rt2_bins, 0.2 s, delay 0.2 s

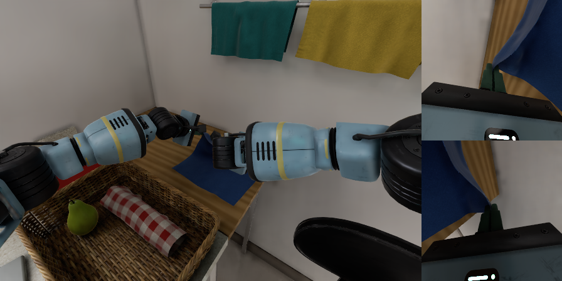R 665 -38 1006, 76 -35 -55, 50 -22 83, 2. L 757 154 1012, 76 -35 -55, -50 23 -83, 2. Base. Head 10 35. Camera 169 15 1390, 81 14 -57, 17 -99 0

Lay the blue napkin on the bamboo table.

0 115 135 122 135 142 128 255 116 136 122 135 143 128 255 128 128 128 128 128
